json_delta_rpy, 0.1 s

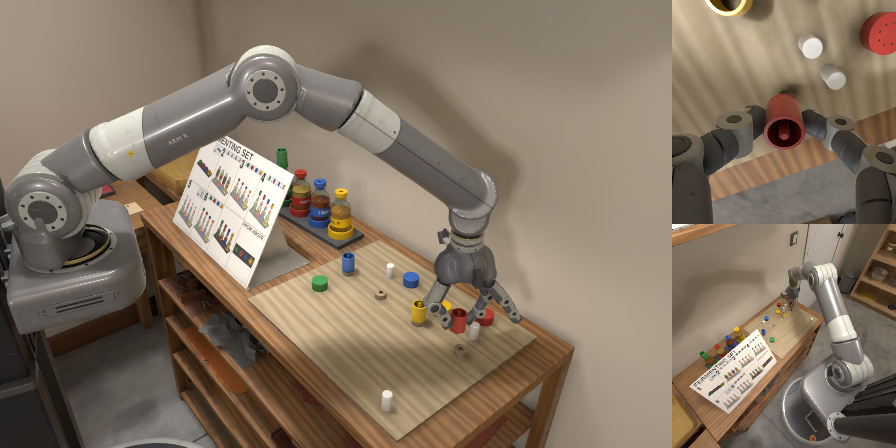R 721 -247 93, 5 -1 -100, 98 -21 5, 24, tips 0 -25 175, 30 108 170, 0 22 177, -30 108 170. Base. Camera 140 -897 796, 37 78 -50, 91 -42 1

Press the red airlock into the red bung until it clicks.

{"arm": {"position": {"x": -3.3, "y": 20.1, "z": 10.4}, "rotation": {"roll": 0.1, "pitch": 0.1, "yaw": -0.3}, "grip": 0.06, "ring": {"ring_x": 0.0, "ring_y": -2.5, "ring_z": 1.1}}}
